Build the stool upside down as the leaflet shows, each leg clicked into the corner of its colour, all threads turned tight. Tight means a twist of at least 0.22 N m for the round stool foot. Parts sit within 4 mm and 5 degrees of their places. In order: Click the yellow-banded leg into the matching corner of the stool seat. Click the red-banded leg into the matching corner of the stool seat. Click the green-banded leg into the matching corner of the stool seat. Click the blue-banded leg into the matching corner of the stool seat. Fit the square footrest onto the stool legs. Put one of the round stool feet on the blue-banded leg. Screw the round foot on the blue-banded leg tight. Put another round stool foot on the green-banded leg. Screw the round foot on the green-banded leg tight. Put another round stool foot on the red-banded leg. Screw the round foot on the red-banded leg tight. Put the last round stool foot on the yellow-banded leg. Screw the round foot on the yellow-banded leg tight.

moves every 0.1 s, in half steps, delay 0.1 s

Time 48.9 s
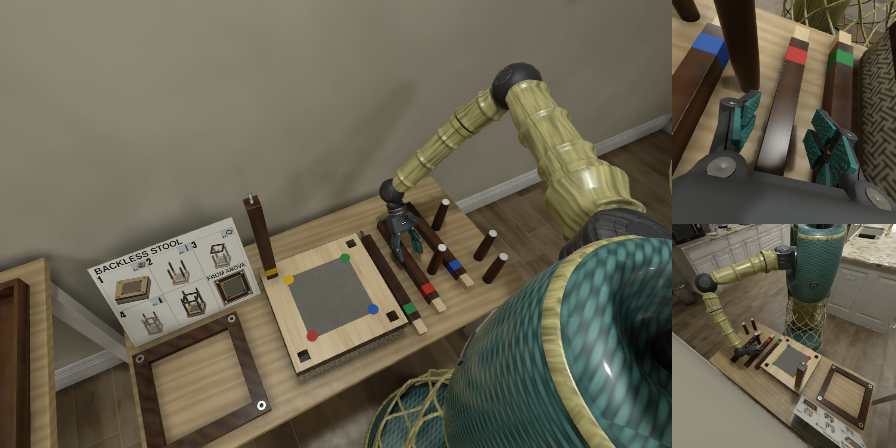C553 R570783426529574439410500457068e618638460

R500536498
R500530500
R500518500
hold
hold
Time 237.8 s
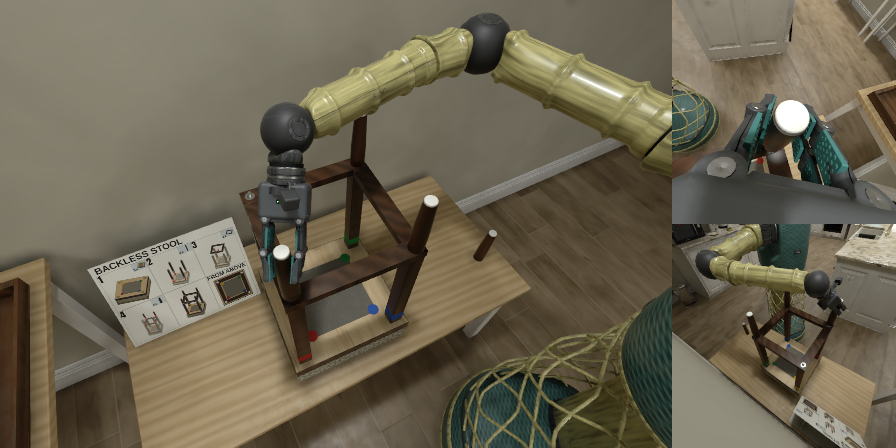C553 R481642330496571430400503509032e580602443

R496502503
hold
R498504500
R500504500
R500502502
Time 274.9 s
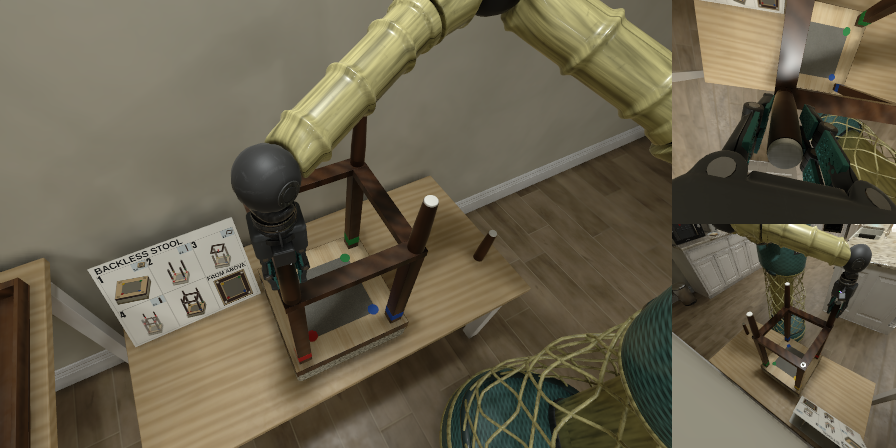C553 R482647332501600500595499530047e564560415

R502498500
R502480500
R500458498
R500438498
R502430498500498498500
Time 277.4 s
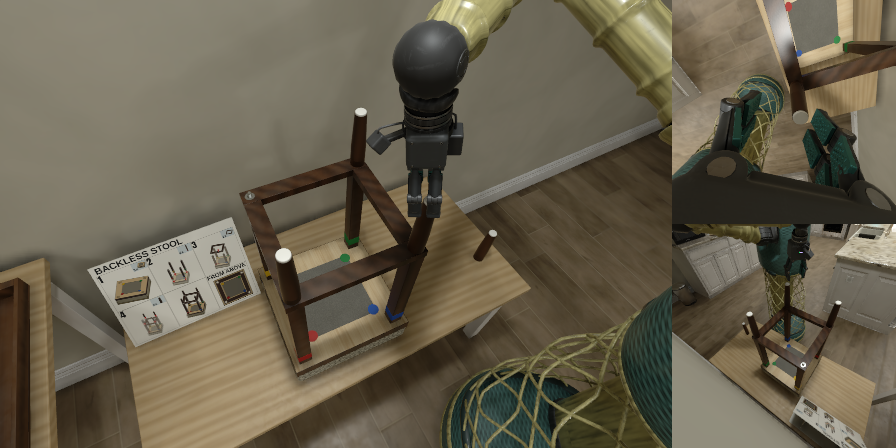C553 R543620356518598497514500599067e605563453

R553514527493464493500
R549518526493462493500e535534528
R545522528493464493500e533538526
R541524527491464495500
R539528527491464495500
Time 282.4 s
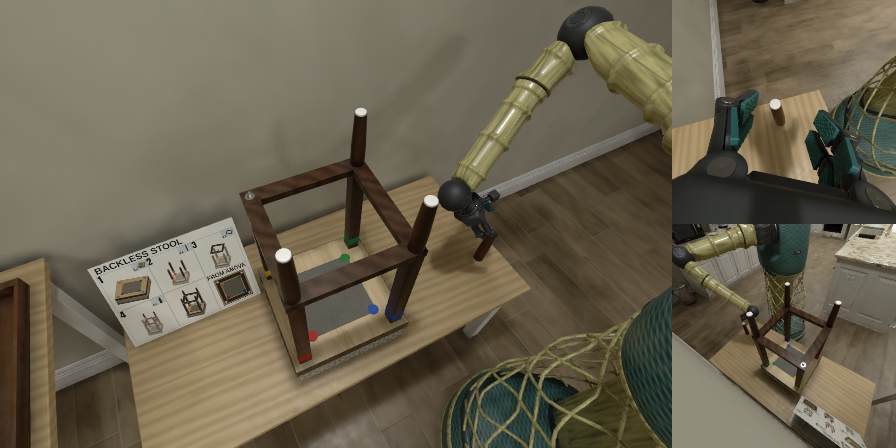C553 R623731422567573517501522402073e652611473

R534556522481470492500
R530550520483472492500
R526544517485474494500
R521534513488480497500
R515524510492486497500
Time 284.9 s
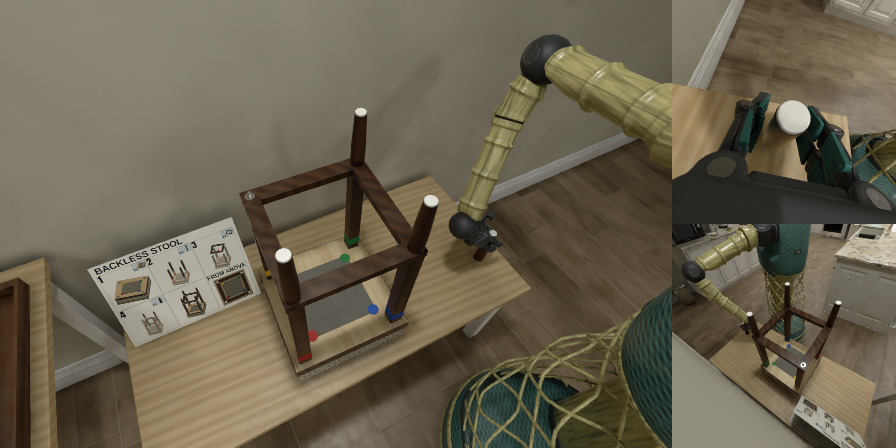C553 R642770432567570524535499406034e634625469

hold
hold
hold
R500476498
R498452498
R492436497500504500500e556466517
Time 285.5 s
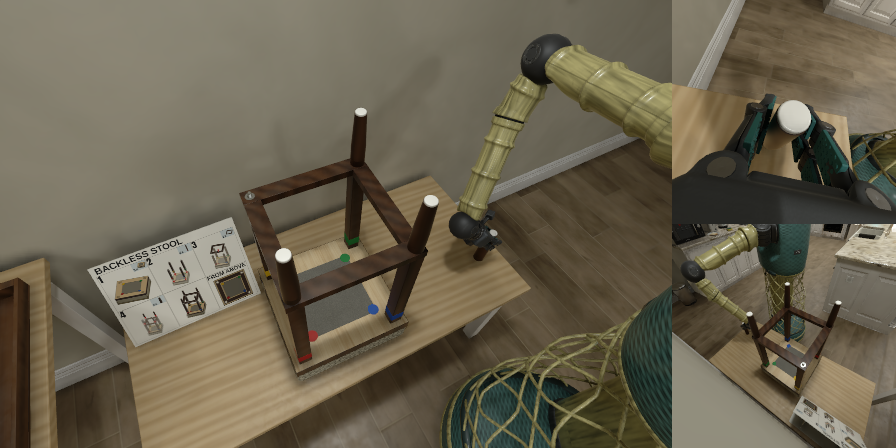C553 R641769432567570524535499406032e636624469

R485428494500510500500
R465422490500518498500
R446422483498524498500
R434420480498530498500
R430418477498534500500
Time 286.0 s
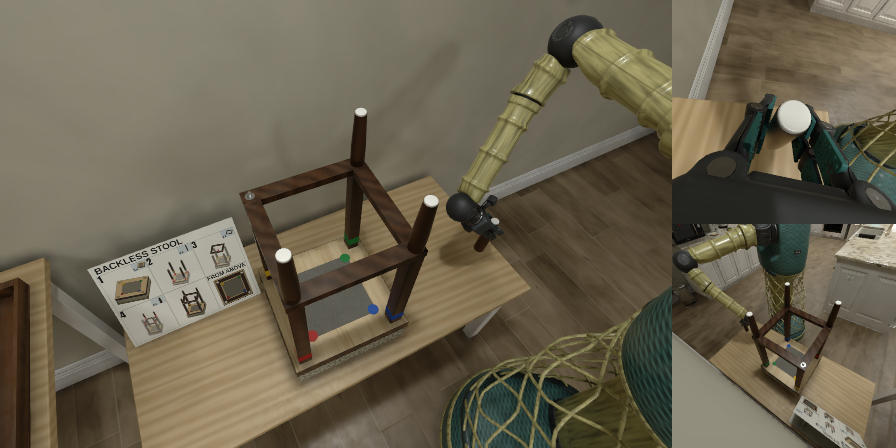C553 R634750430569571516524499403032e649615473

R428418477498534500500
R428420479498534500500
R428420479498534500500
R428418479498534498500
R430416479498532498500
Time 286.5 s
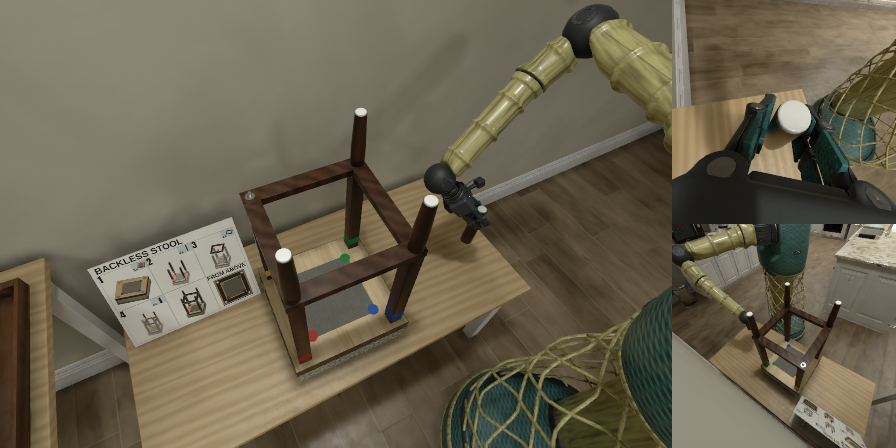C553 R615728425570571493493497400032e656609474

R430416479498530498500
R430416479500530498500
R432416480500530498500
R434412480500528498500
R436412480500528498500
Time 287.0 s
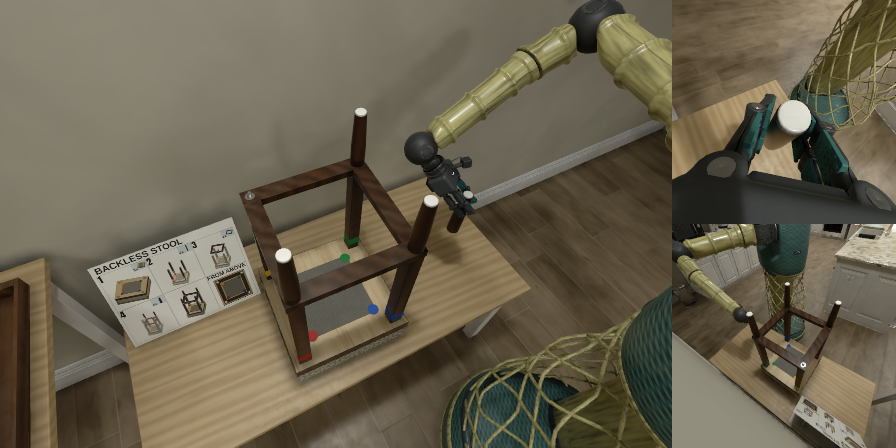C553 R596706420566570473465497406032e656606474

R436412482502526498500
R436412482502524496500
R438412482502524496500
R438412482502524496500e484490500
R439410485502524496500e482490500
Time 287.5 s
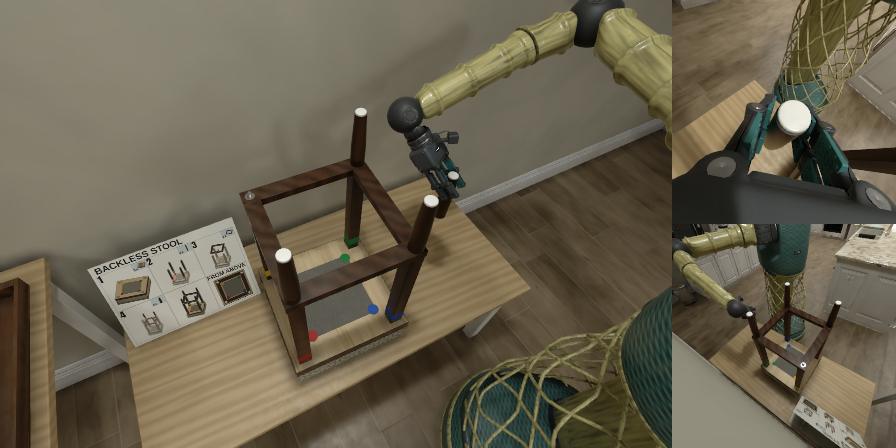C553 R579682415559570460444500417032e653603474

R440412483500524496500e478490499
R438412482500524496500
R440414483502524496500
R438414482502524498500
R434414482502524498500
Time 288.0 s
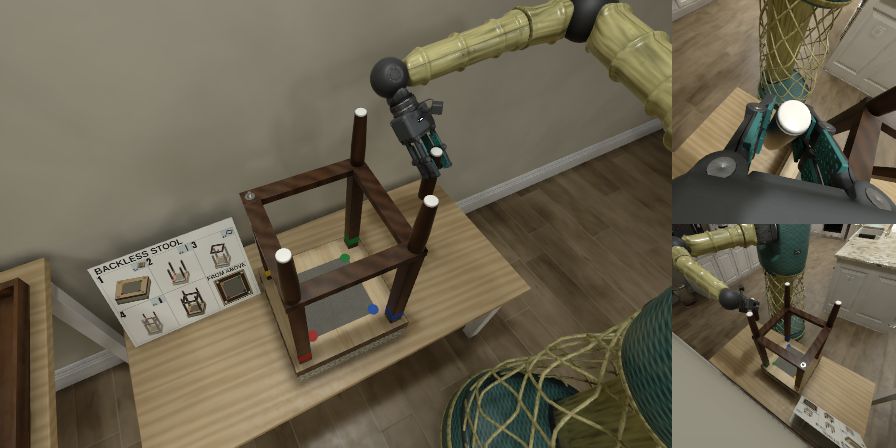C553 R562658411551569449427504432032e647599473

R428422483502524498500
R420430482502524498500
R411438483502524498500
R407448483502526500500
R401458482500526500500
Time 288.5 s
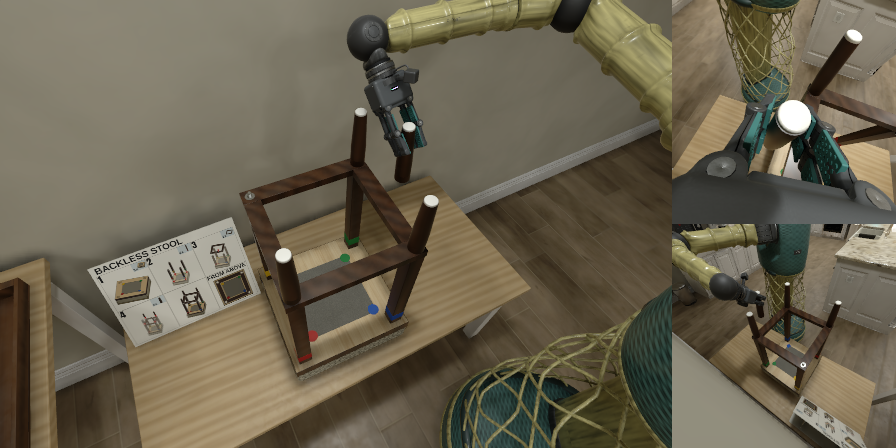C553 R541638407540570441414507450032e635592470

R399470484500524502500
R397482485502524502500
R393492487502524502500
R393502487500522504500
R393508487500522504500
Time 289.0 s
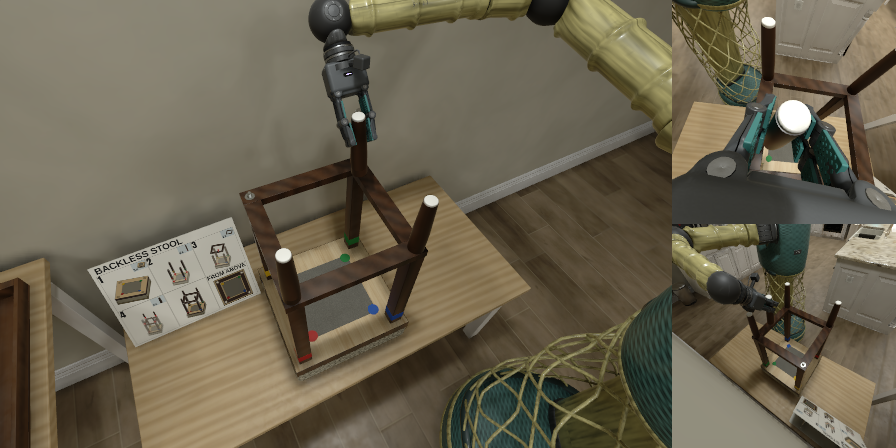C553 R516631403527570434405507469032e617586464

R393514489501522504500
R393516489501520504500
R393518487501520506500
R393518487501520506500
R395518489501520504500
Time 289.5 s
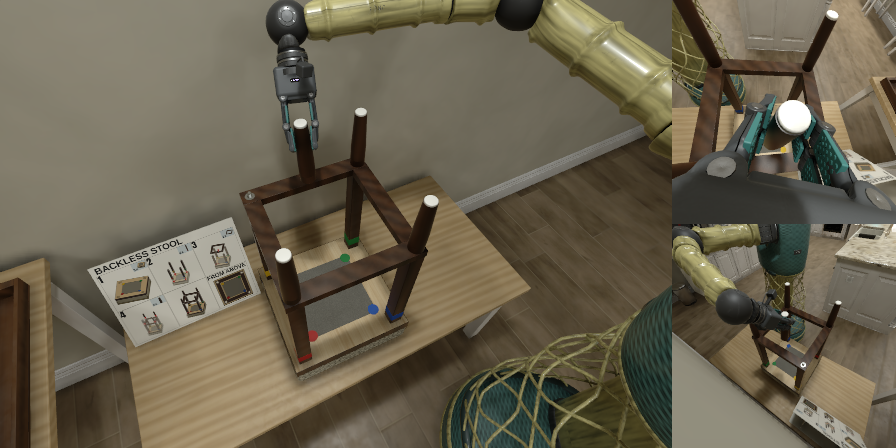C553 R484634400511570430401504489032e597585454

R397516489501520504500
R406516491501520504500
R420514492501516504500
R440510495500512504500
R460506495500508504500
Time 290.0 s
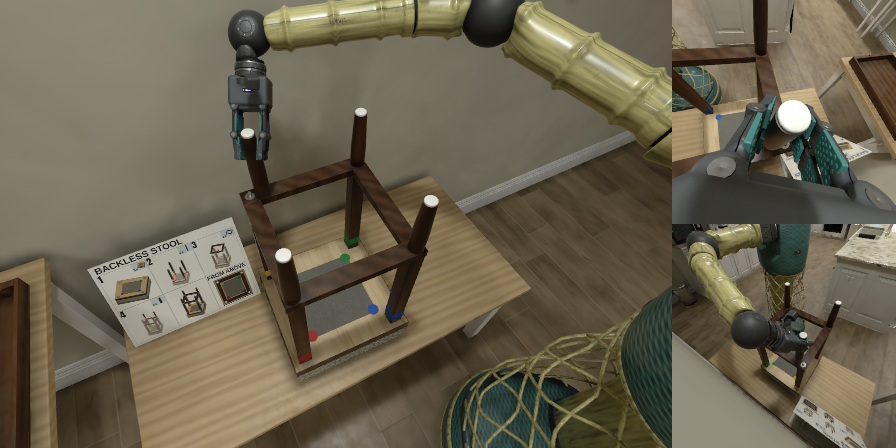C553 R457638398497571429400502506032e579587441

R482504498
R496502500502502500500
hold
hold
hold
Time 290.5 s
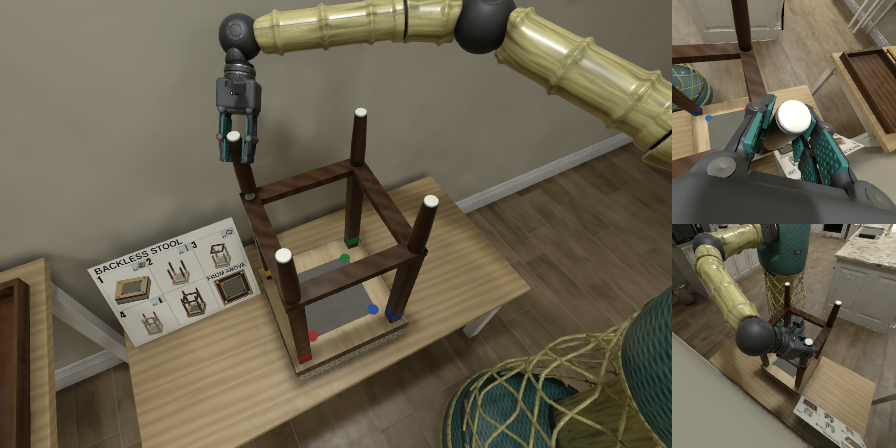C553 R452639397494571430400501510032e576588438

hold
R500500498
R500504498500500502500
R502508496
R502510498498502502500
R500510498
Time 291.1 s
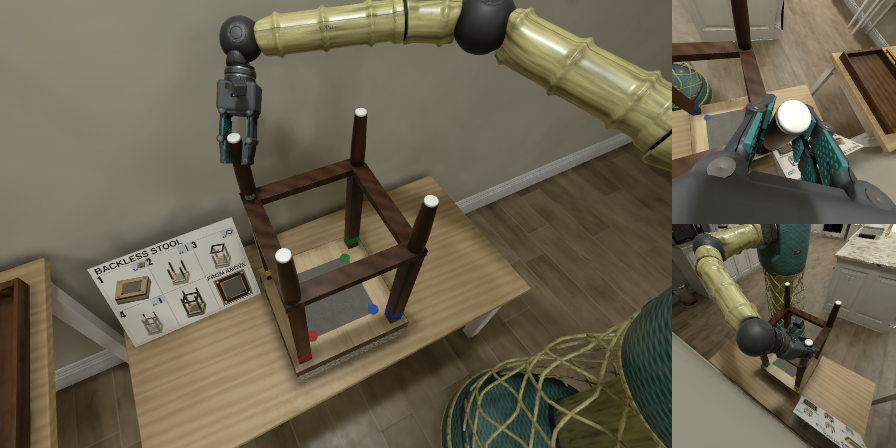C553 R452640397493571430400500509032e576588438

R500510500
R500510498
R502510498
R502512498
R500498498
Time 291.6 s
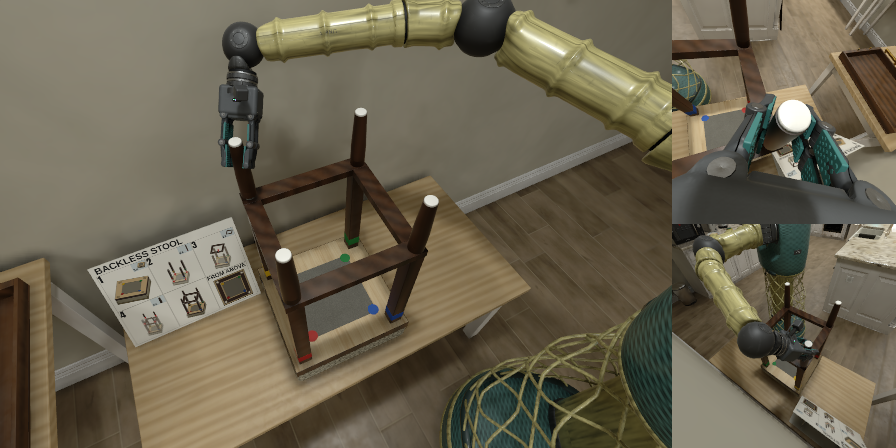C553 R452642397492570429401499510032e576590439

hold
hold
hold
R502498498
hold
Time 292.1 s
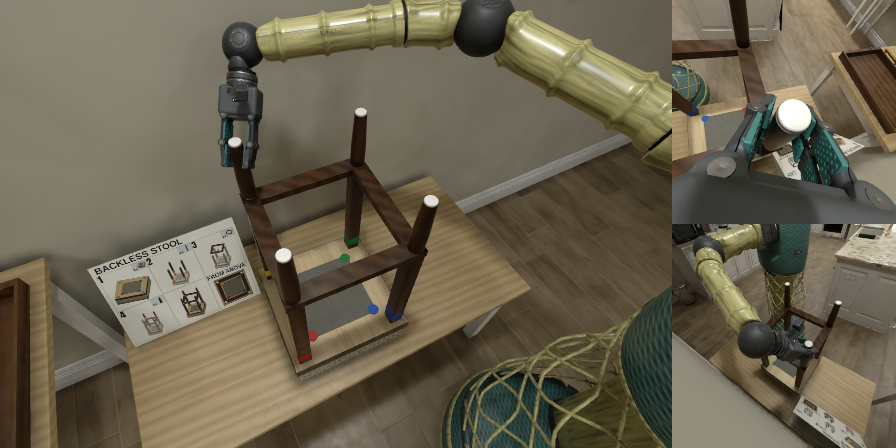C553 R452642397492570429401500510032e576590439

hold
R502498500
R502496502
hold
R500500500
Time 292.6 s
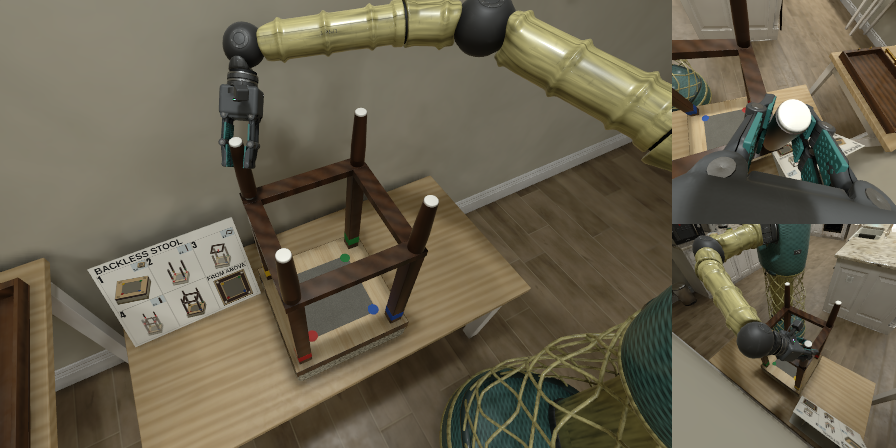C553 R452642397492570429401500510032e577590439

R500504498
R500508498
R500512498
R500498498
hold
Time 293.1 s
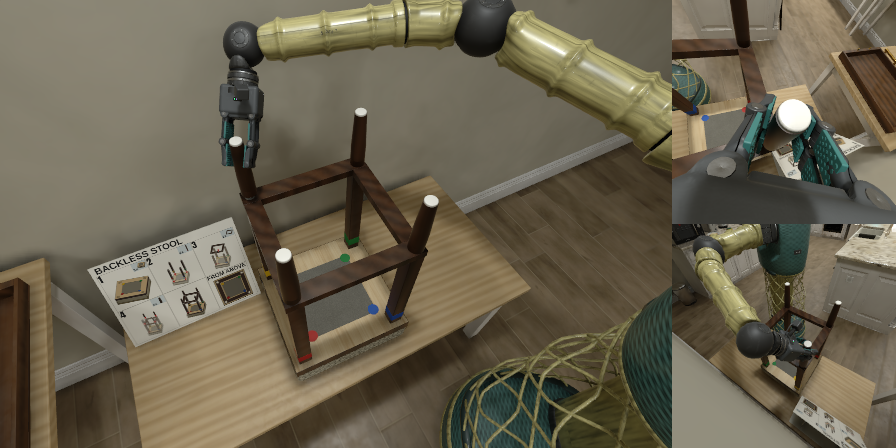C553 R452642397492570429401499510032e576590439

hold
hold
hold
hold
hold
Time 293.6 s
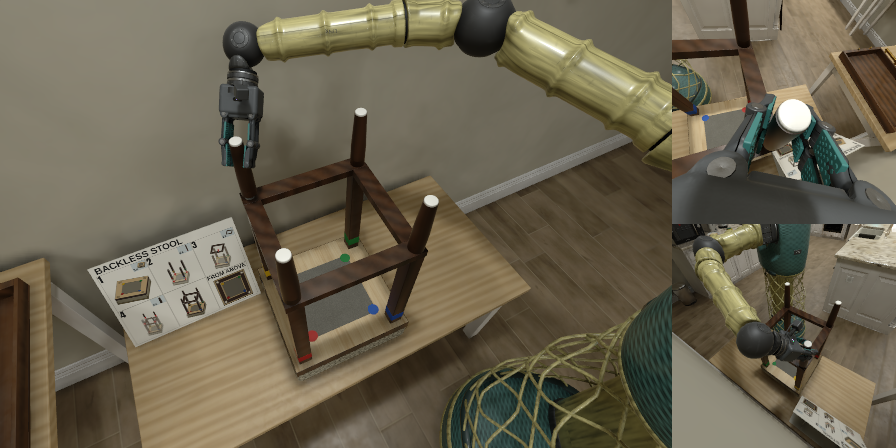C553 R452642397492570429401500510032e576590439

R500500498
hold
R500500498
R500500498
R500502496
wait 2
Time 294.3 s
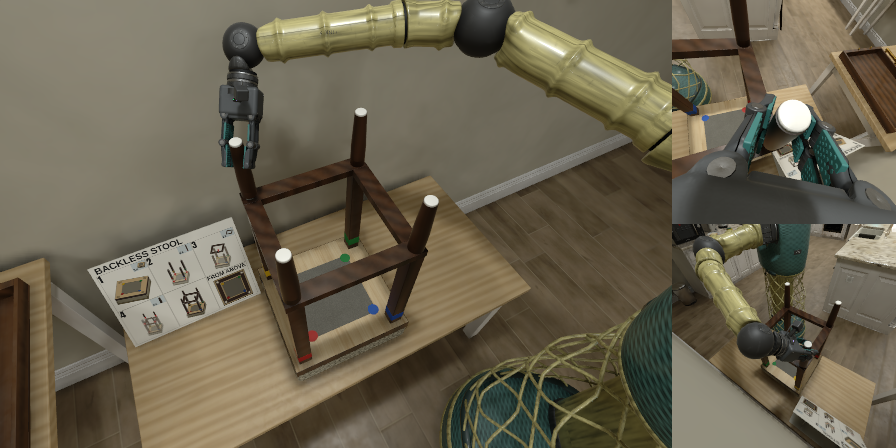C553 R452643397492570429401500510032e576590439

hold
R502498496
R500500496
R500502498
hold
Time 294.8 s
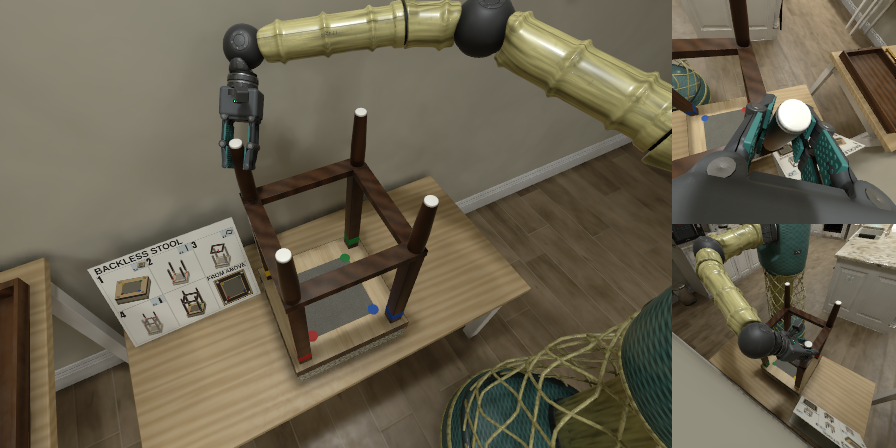C553 R452643397492570429401500510032e576590439

R502500500
R502500500
hold
R500500498
R500500498
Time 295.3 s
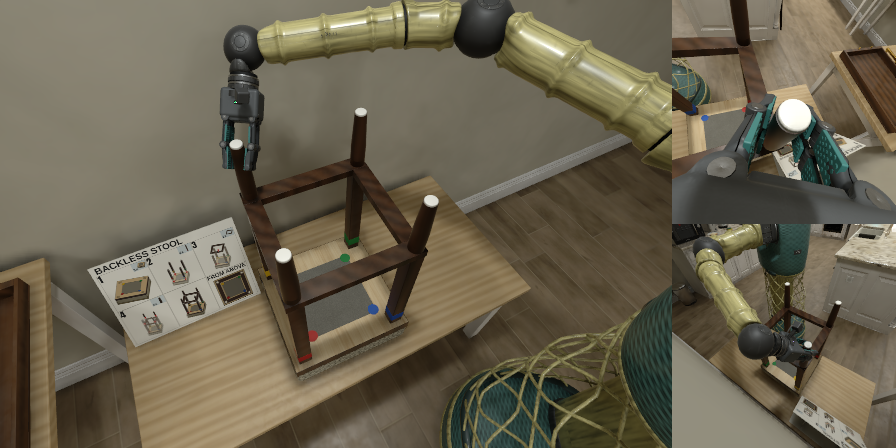C553 R452644397492570429401500510032e576591439

R500502498
hold
hold
hold
R500496498500500500518
hold
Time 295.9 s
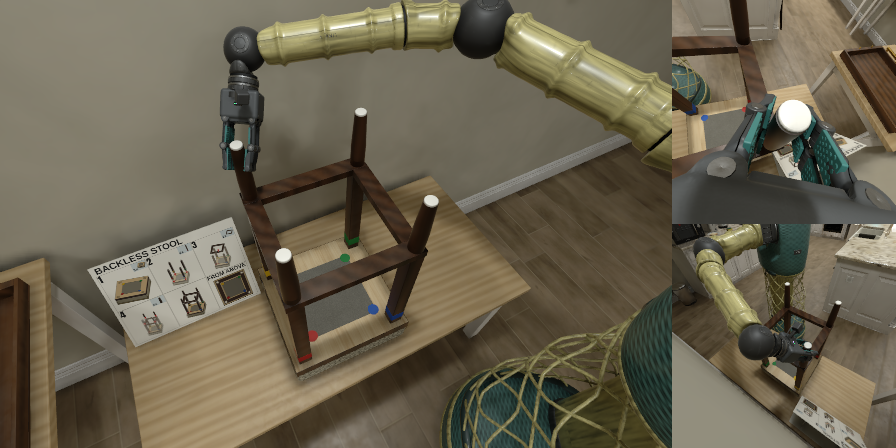C553 R452645397492570429401500510032e576591439

hold
hold
R502500498504500500500
R502502498516500498500
R500500498529500495500
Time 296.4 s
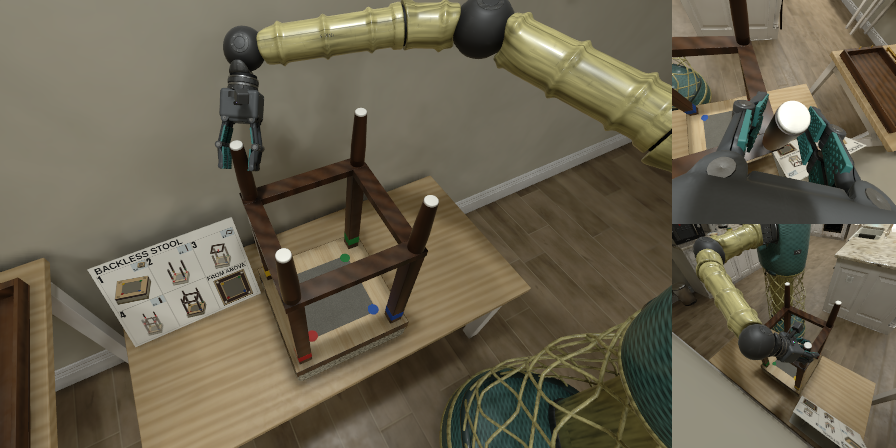C553 R452645397492570429401500510051e576591439

R500498498535500496500
R500498498537500496500
R502500500537500496500
R500500500537500496500
R500500500537500496500
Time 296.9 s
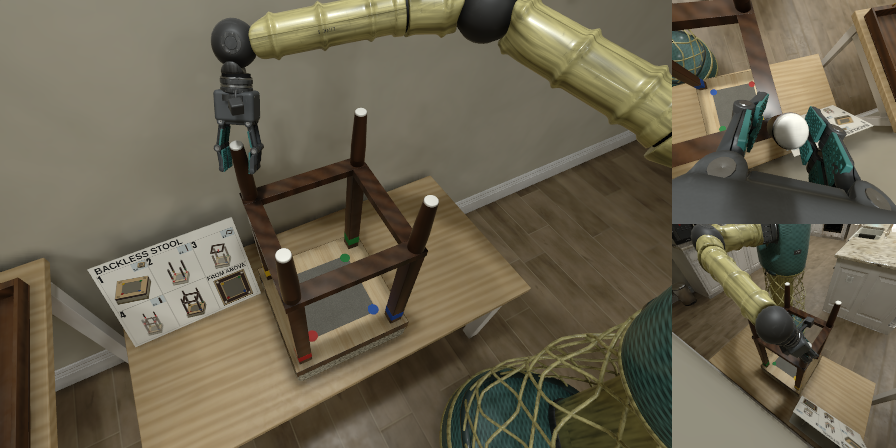C553 R452645397495588454401500510051e574580435

R500498498535500496500
R500498500535500496500
R500500500537500494500
R500500500537500494500
R500498500532490498494
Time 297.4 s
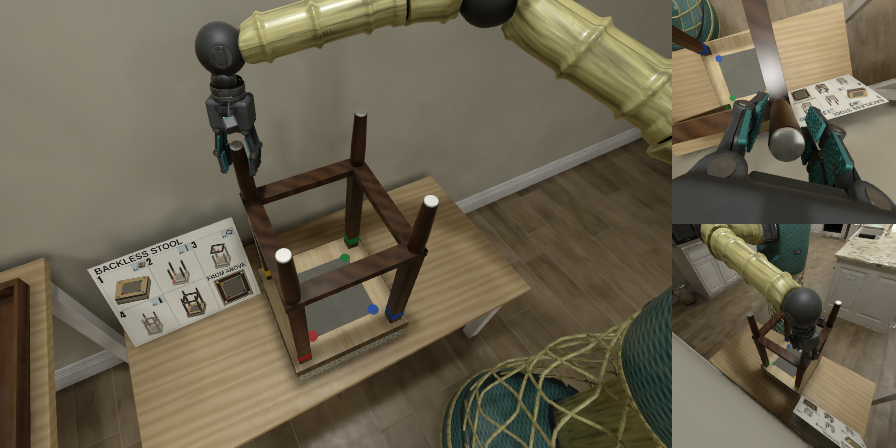C553 R452645398499599485401500510051e570569427

R502498500520452500500
R502498500506414501500
R500500500500398500500
R500502500500396498500
R500500498502396498500
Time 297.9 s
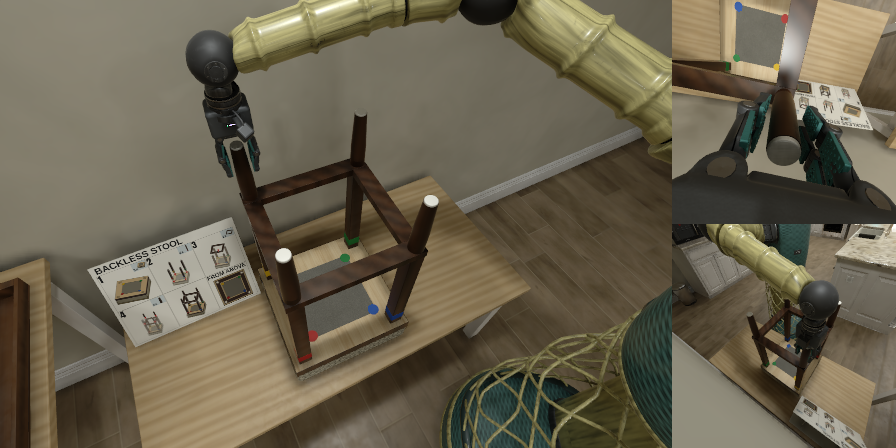C553 R452645398500600500410500457045e568568424

R500498496500396500500
R502498498500394500500
R502500500500404500500
R500500500500442500500
R498500498500480500500
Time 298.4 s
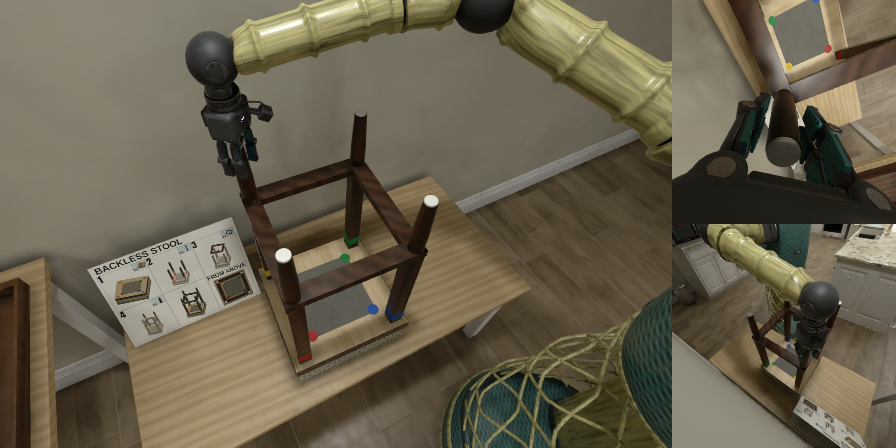C553 R452645398500600500483500401045e568572426

R500498496
hold
R502498498500506500483
R500500500500526500500e500490496
R500500500500550500500
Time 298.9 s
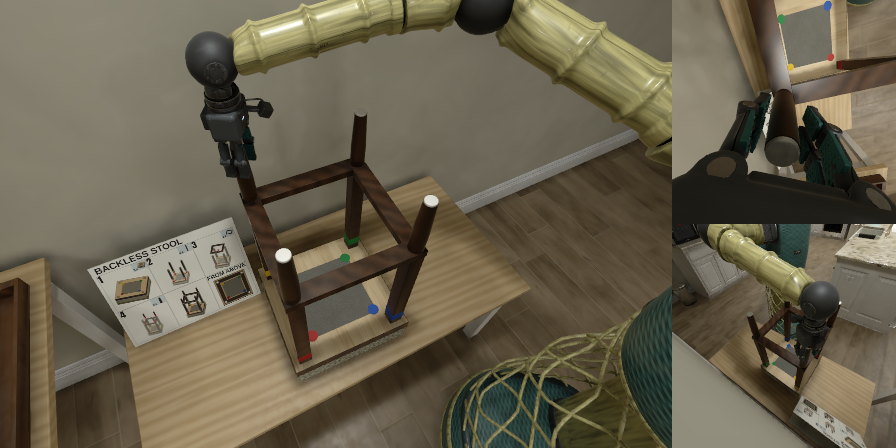C553 R452645398500600500490500400041e568572426

R500498498500576500500
R500498498500594500500
R500498498500602500500
R500498498500602500500
R500498498500604500500
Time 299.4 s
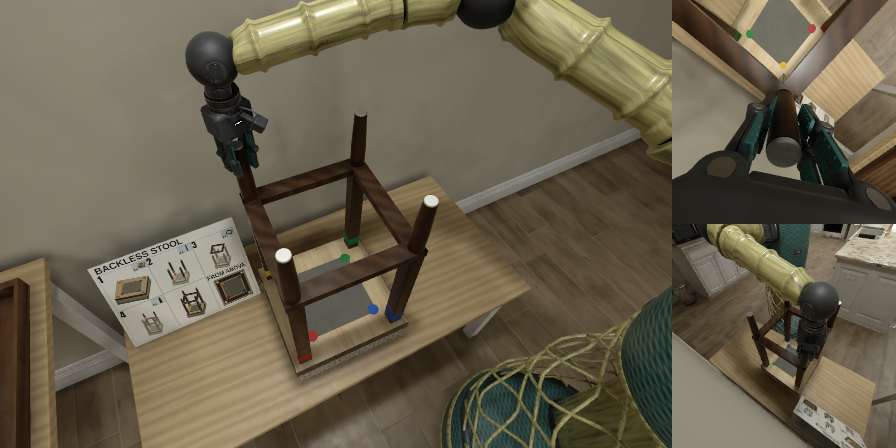C553 R452646398501600500427500432031e568569425

R500498498500602500500
R500498498500602500500
R500498498502604500500
R500498498502604500500e498476486
R500498498500604500500
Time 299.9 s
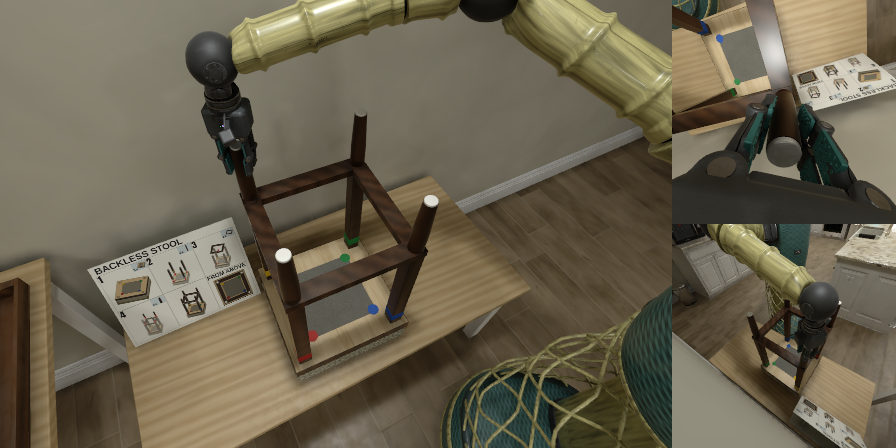C553 R452646398501600500402501521031e568565423

R500498498500604502500
R500498498500606502500
R500498498500608500500
R500498498500608500500
R500498498500608500500e496474479
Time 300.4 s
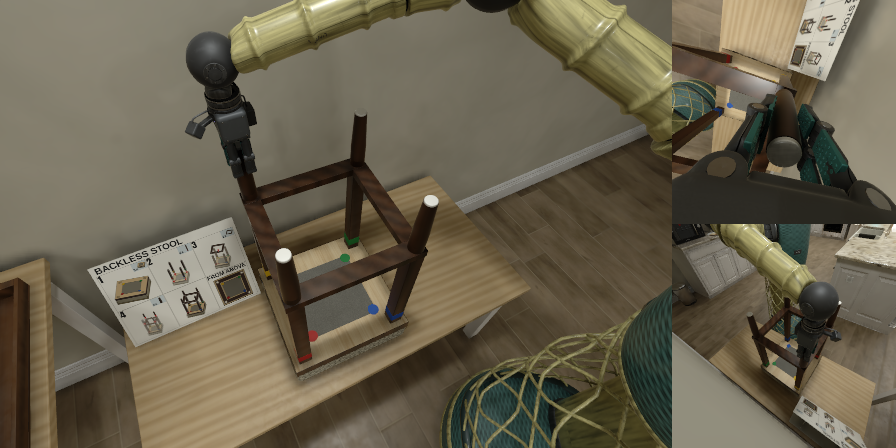C553 R452646398500600500455500589031e567560419

R500498498500608500500
R500498496500608500500
R500498496500608500500
R500498498500608500500
R500498496502610500500
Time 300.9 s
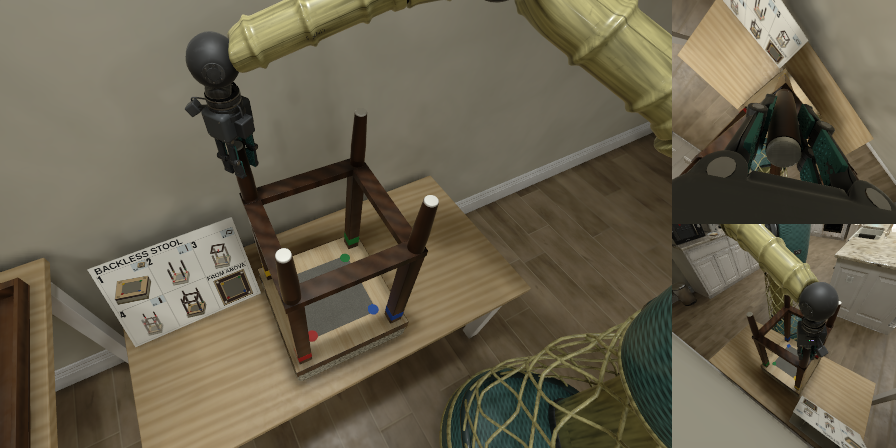C553 R452646399500600500560500580031e567554414

R500498496502608500500e494470467
R500498496500608500500
R500498496500608500500
R500498496500608500500
R500498496500608500500
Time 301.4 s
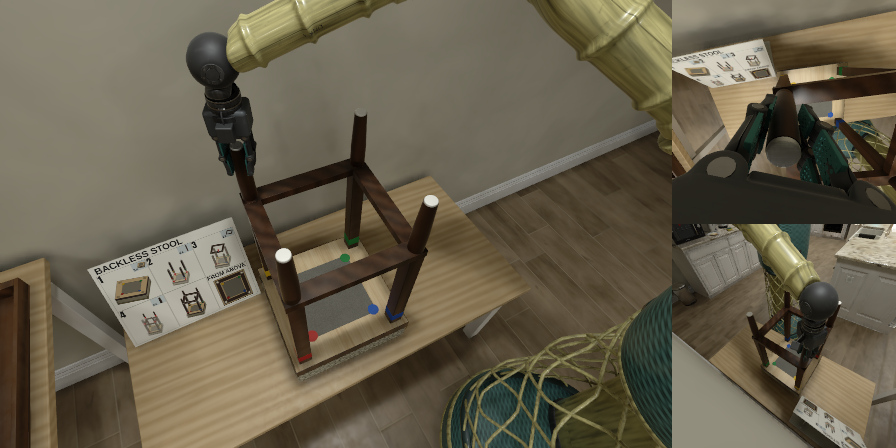C553 R452646399500600500600500490031e565547407

R500498496500610500500e491474461
R500498496500608500500
R500498496500606500514
R500498496500564500500
R500498496500500500500
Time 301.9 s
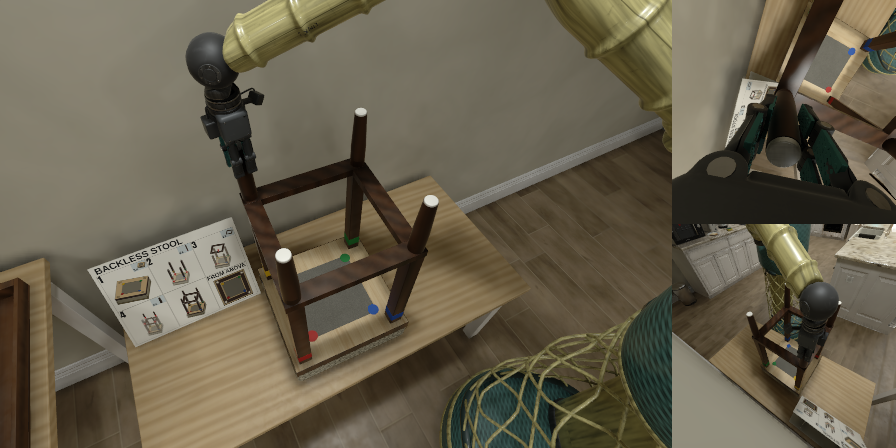C553 R452646399500600500545500411031e563541397

R500498496500444500500
R500498496500410500500e509528545
R500498498500394500500
R500500502500392500500
R500500500500392500500
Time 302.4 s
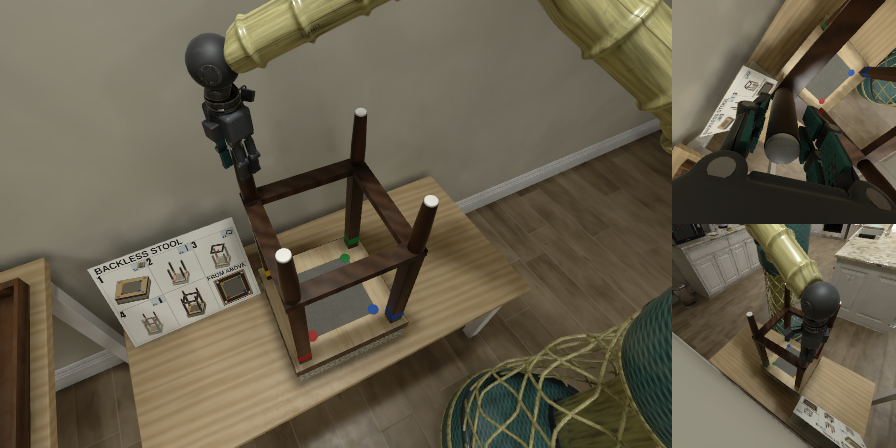C553 R452646398500600500582500442045e565545404

R502500498500392500500
R500498498500392500500
R500498500500392500500
R500500500500392500500
R502500500500392500500
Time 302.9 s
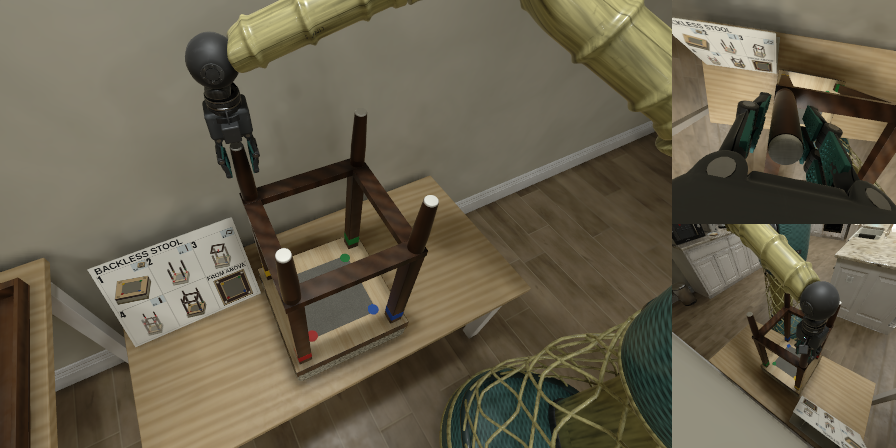C553 R452646398500600500592500540045e566552413

R500500498500392500500
R500500498500394500500
R500498498500394500500
R502500498502392500500
R500500500502392500500
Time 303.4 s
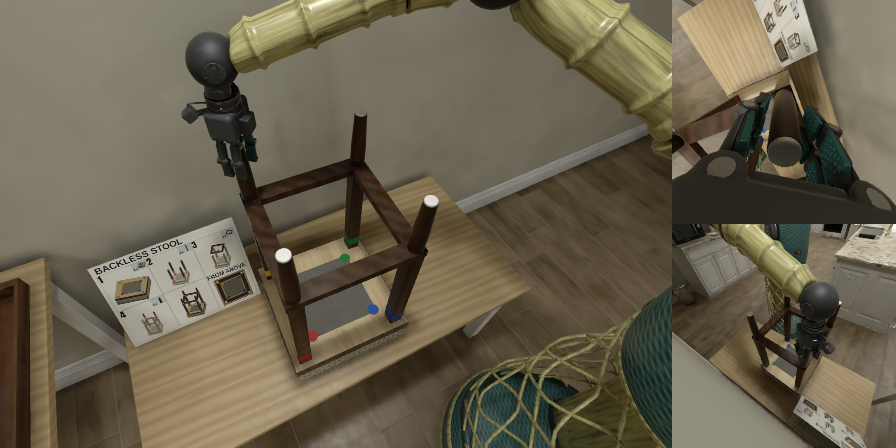C553 R452646398500600500525500597045e567559419

R500498498500396500500
R500500498500396498500
R500500500500398500500e501512508
R500500498500398500500
R502498498500396500500
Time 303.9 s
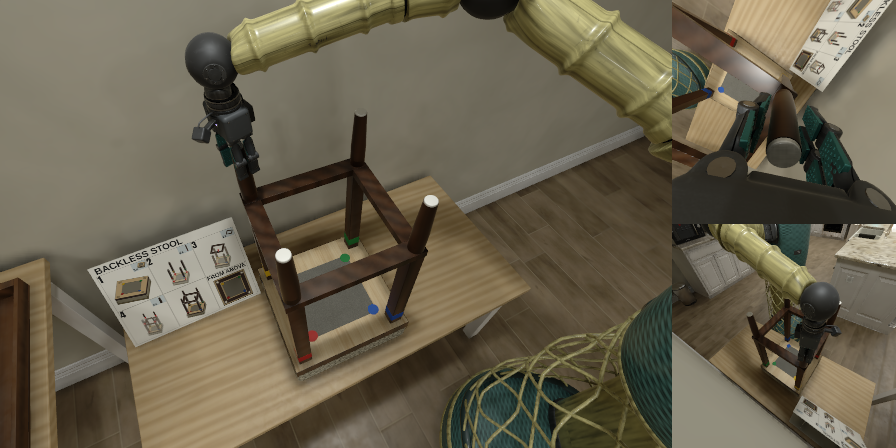C553 R452646398500600500426500567045e568564422

R502500498500398498500
R500498500500398500500
R500500498500396500500
R502500498500396500500
R500498498500396500500
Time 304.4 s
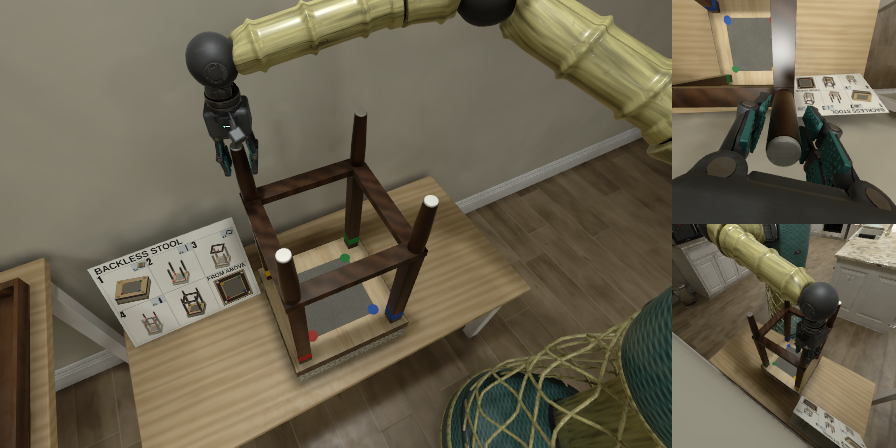C553 R452646398500600500403500477045e568568425

R500498500502398500500
R500500498502398500500
R500500498500398500500
R500498498500402500500
R500498498500436500500
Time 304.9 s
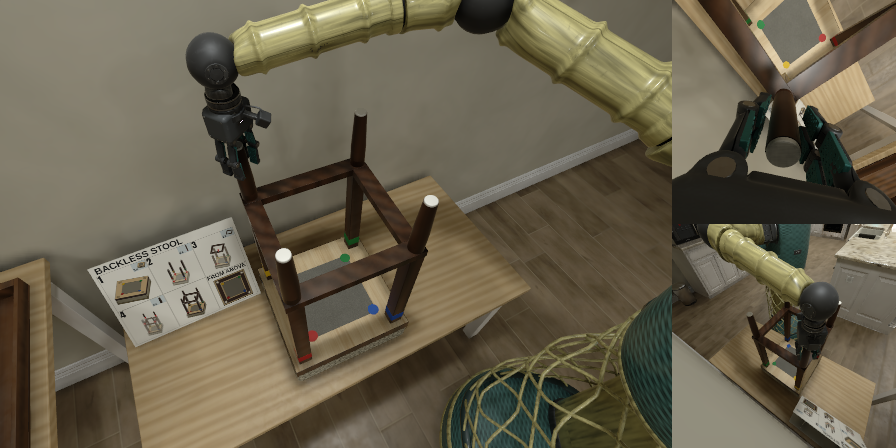C553 R452646398500600500463500407045e568573426

R500500498500476500500
hold
hold
R502498500500524500482
R502498500500550500500
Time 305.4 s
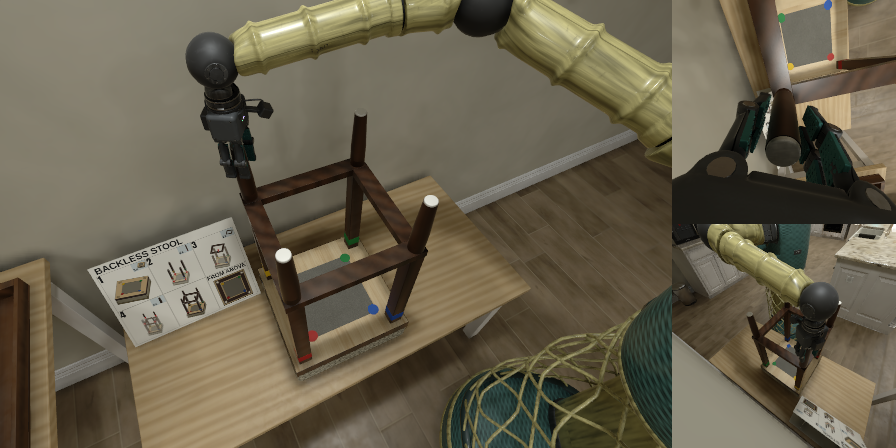C553 R452646398500600500492500400045e568574427

R500500498500576500500
R500500498500594500500
R500500498500600500500
R500500498500602500500
R500500498500602500500
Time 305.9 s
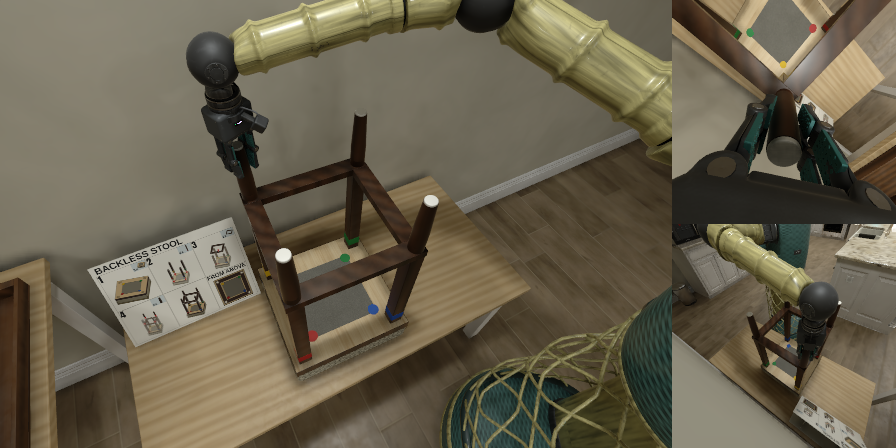C553 R452646398500600500435500424031e568571426

R500500498500604500500
R500500498500604500500e499480490
R500500498500602500500
R500500498500602500500
R500500498500604500500
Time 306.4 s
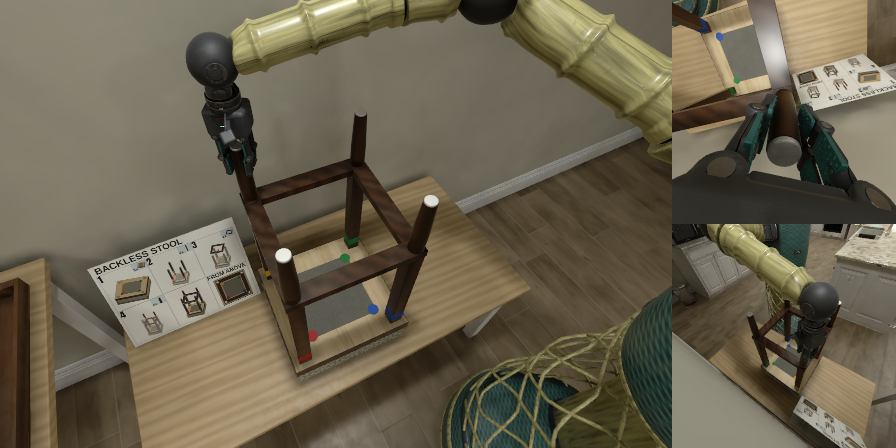C553 R452646398500600500402500519031e568567424

R500500498500604500500
R500500498500602500500
R500500498500604500500
R500500498500606500500e498476484
R500500498500608500500
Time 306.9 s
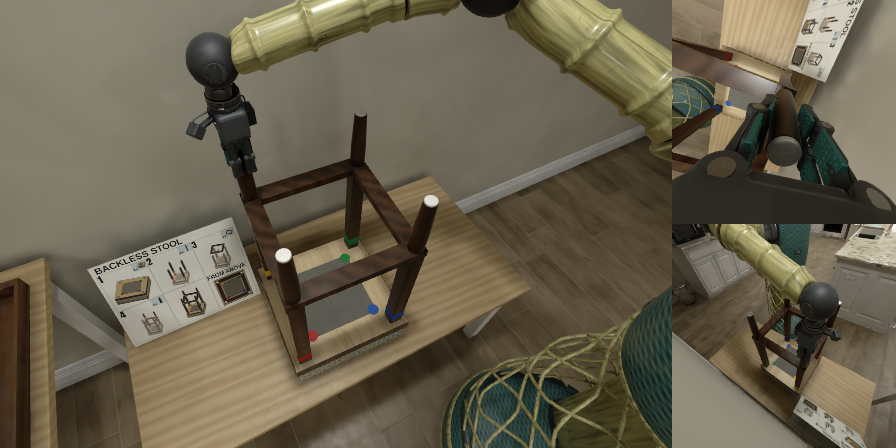C553 R452646398500600500461500592031e568562421

R500500498500608500500
R500500498500608500500
R500500498500608500500
R500500496500608500500
R500500496502608500500
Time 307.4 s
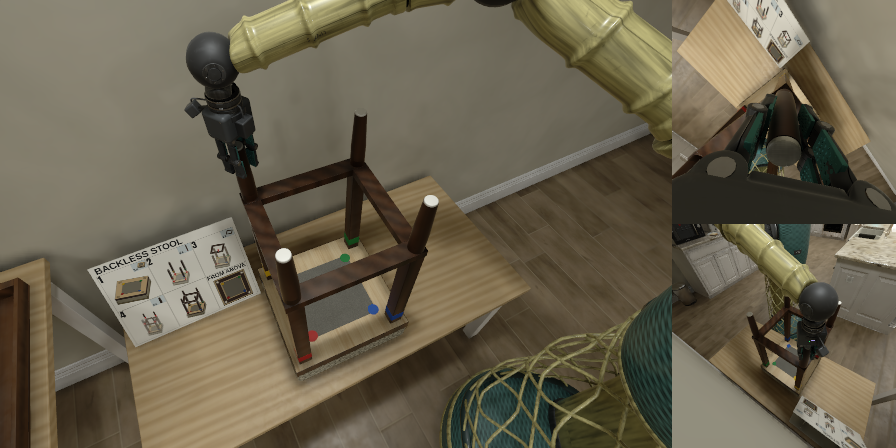C553 R452646399500600500557500582031e567556417

R500500498500608500500e493472473
R500500498500608500500
R500500496500608500500
R500500496500608500500
R500500496500610500500
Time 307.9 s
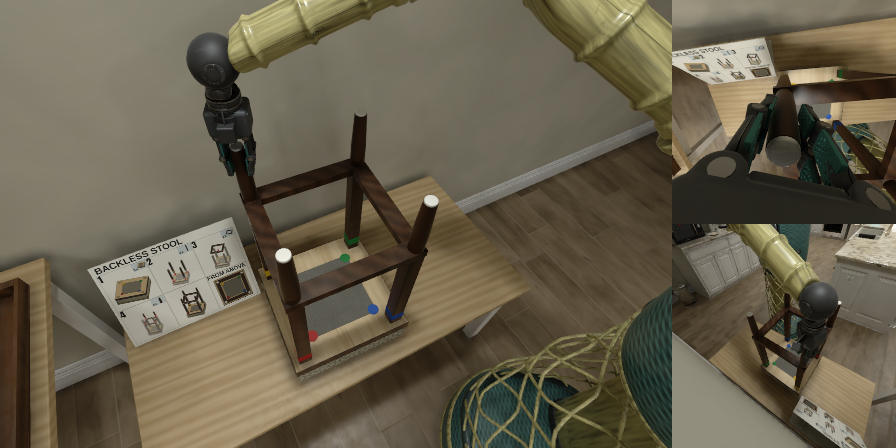C553 R452646399500600500600500495031e566549410

R500500496500608500500
R500500496500606498500
R500500496500608500500
R500500496500578500514
R500500496500514500500e497494490
